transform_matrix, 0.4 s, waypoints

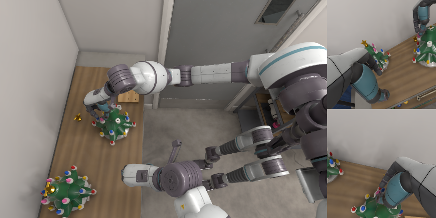R 774 -191 229, -1 23 -97, 94 -34 -9, 8, tips 22 38 153, 24 78 155, 9 54 86. L 622 82 275, 0 -7 -100, -100 9 0, 30, tips 22 -23 153, 22 -93 155, 9 -54 93. Base. Camera 614 178 995, -14 -44 -88, -99 12 10
right matrix: 0.351 0.936 -0.006 0.774 0.912 -0.340 0.229 -0.191 0.212 -0.086 -0.973 0.229; gripper: 0.008; thumb: 0.022 0.038 0.153; index: 0.024 0.078 0.155; middle: 0.009 0.054 0.086
left matrix: -0.087 -0.996 -0.002 0.622 -0.994 0.087 -0.072 0.082 0.072 -0.005 -0.997 0.275; gripper: 0.030; thumb: 0.022 -0.023 0.153; index: 0.022 -0.093 0.155; middle: 0.009 -0.054 0.093
base: 0.000 0.000 0.000

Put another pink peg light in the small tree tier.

right matrix: 0.351 0.936 -0.005 0.779 0.914 -0.342 0.218 -0.254 0.203 -0.081 -0.976 0.265; thumb: 0.022 0.037 0.153; index: 0.023 0.078 0.155; middle: 0.008 0.054 0.093
left matrix: -0.087 -0.996 -0.002 0.621 -0.994 0.087 -0.072 0.083 0.072 -0.005 -0.997 0.275
